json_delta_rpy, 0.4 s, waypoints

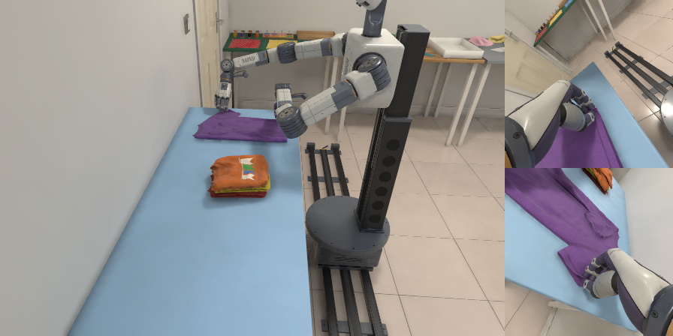R 685 -231 16, 6 0 -100, 7 100 0, 0, tips 16 42 122, 21 57 125, 4 55 124, -13 53 122, -28 55 109. L 373 -129 14, 0 0 -100, 3 100 0, 1, tips 15 -42 121, 20 -57 124, 4 -59 124, -12 -55 122, -28 -57 109. Base. Camera 428 1546 816, 5 -83 -55, -100 -7 1

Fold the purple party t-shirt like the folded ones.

{"right": {"position": {"x": 0.1, "y": 3.0, "z": 15.6}, "rotation": {"roll": -1.6, "pitch": -0.8, "yaw": 0.0}, "thumb": {"thumb_x": 0.8, "thumb_y": 8.3, "thumb_z": -3.0}, "index": {"index_x": -0.7, "index_y": -6.6, "index_z": -2.1}, "middle": {"middle_x": 0.0, "middle_y": -0.7, "middle_z": -0.2}, "ring": {"ring_x": 0.0, "ring_y": -0.5, "ring_z": 0.0}, "little": {"little_x": 0.1, "little_y": -0.2, "little_z": 0.0}}, "left": {"position": {"x": 0.7, "y": 1.5, "z": 6.2}, "rotation": {"roll": -1.3, "pitch": -0.1, "yaw": 0.0}, "grip": 0.00, "thumb": {"thumb_x": 1.3, "thumb_y": -4.4, "thumb_z": -1.2}, "index": {"index_x": -0.3, "index_y": 5.7, "index_z": -1.9}, "middle": {"middle_x": 0.3, "middle_y": 0.6, "middle_z": 0.1}, "ring": {"ring_x": 0.0, "ring_y": -0.4, "ring_z": -0.1}, "little": {"little_x": 0.1, "little_y": -0.6, "little_z": 0.0}}}
